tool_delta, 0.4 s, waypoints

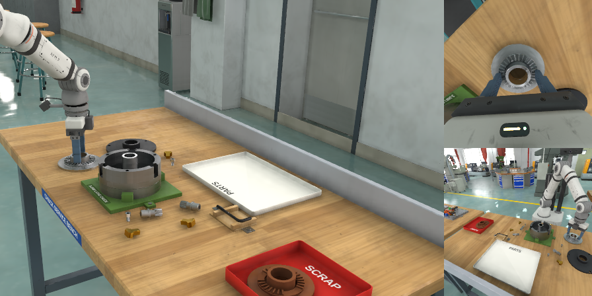R -400 546 1383, 1 100 1, -12 0 99, 73. Camera 580, 1 35 94, 100 -4 0

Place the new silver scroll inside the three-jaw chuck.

R499501504500500500460
